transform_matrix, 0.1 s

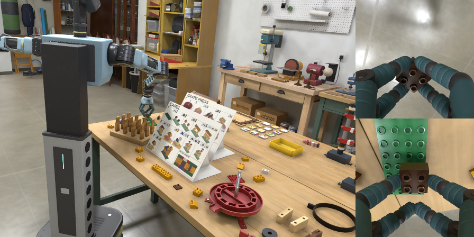R 550 -222 831, 12 7 -99, -56 83 -1, 25, tips 19 -21 132, 19 20 130, -19 6 126, -19 -6 126. L 362 360 1000, 0 0 -100, -93 36 0, 2, tips 18 7 131, 19 -11 130, -19 -14 131, -19 11 131. Base. Camera -1381 -759 1501, 93 15 -33, 18 -98 7
right matrix: -0.821 -0.559 0.120 0.550 -0.554 0.829 0.073 -0.222 -0.140 -0.006 -0.990 0.831; gripper: 0.025; thumb: 0.019 -0.021 0.132; index: 0.019 0.020 0.130; middle: -0.019 0.006 0.126; ring: -0.019 -0.006 0.126
left matrix: -0.355 -0.935 0.002 0.362 -0.935 0.355 -0.004 0.360 0.003 -0.003 -1.000 1.000; gripper: 0.002; thumb: 0.018 0.007 0.131; index: 0.019 -0.011 0.130; middle: -0.019 -0.014 0.131; ring: -0.019 0.011 0.131
base: 0.000 0.000 0.000

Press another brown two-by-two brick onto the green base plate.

right matrix: -0.820 -0.559 0.126 0.572 -0.557 0.829 0.055 -0.222 -0.135 -0.025 -0.990 0.830; gripper: 0.010; thumb: 0.019 -0.002 0.125; index: 0.019 -0.010 0.115; middle: -0.019 -0.005 0.120; ring: -0.019 0.005 0.120
left matrix: -0.355 -0.935 0.001 0.362 -0.935 0.355 -0.005 0.360 0.004 -0.003 -1.000 1.000; gripper: 0.000; thumb: 0.018 -0.005 0.125; index: 0.023 0.006 0.122; middle: -0.015 0.009 0.119; ring: -0.015 -0.009 0.120
